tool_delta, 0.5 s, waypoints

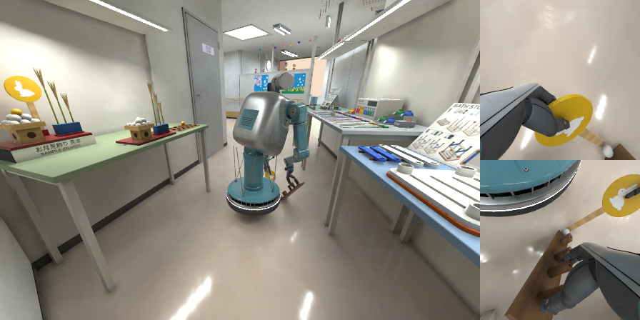R 488 788 1402, 53 67 -52, -30 72 63, 75, tips 14 2 125, 21 93 126, 3 91 126. L 313 836 1697, 38 75 -54, 28 -65 -70, 3, tips 14 -38 124, 20 -56 125, 3 -55 125. Base. Camera 1036, -1 37 93, 100 1 0

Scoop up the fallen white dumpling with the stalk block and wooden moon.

R499502497500500500485t501528499i498487501m502484498 L500503502500500500497t504471486i499519491m501511494 B500500500
